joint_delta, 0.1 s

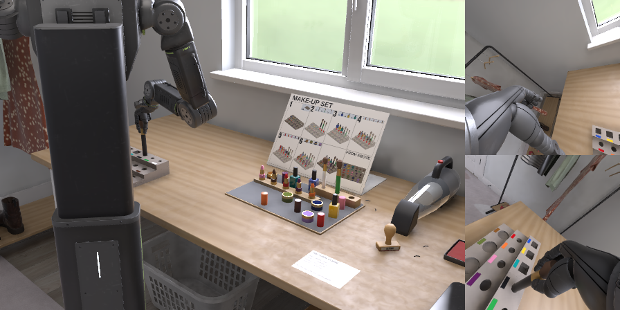R joints 9 18 -28 98 22 -60 -4, 489 -108 918, 0 0 -100, 85 53 0, 10, tips 12 25 104, 20 47 106, 5 48 105, -8 36 47, -18 35 43. L joints 131 25 -112 102 88 -69 77, 547 32 1351, 0 0 -100, -100 0 0, 81, tips 13 10 103, 18 -89 104, 3 -90 105, -11 -90 102, -24 -88 86. Torso joints 918. Base. Camera -1330 -223 1511, 92 -12 -36, -13 -99 0

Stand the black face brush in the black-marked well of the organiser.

R498498499489499512497490t503512497i499491497m500497499r500500500l500500500 B500500500
